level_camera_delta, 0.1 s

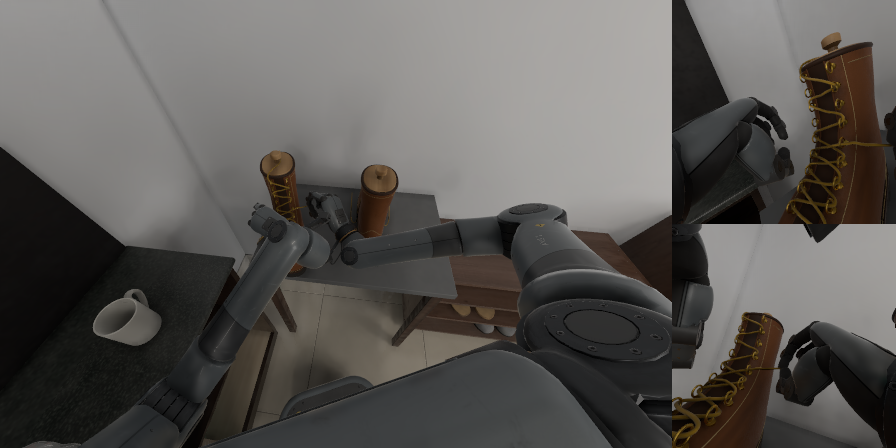R -82 479 488, -73 32 60, 3 -87 49, 0, tips 17 39 108, 24 50 109, 6 44 65, -13 42 58. L -190 478 416, -31 77 56, 78 54 -30, 3, tips 17 -32 108, 25 -60 109, 6 -44 75, -13 -40 66. Base. Camera 630, 0 76 65, 100 0 0

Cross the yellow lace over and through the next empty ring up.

R501498498t500505498i499495497m500500501r500500500 L501498501503501499501t500500500i500500500m500500500r500500499
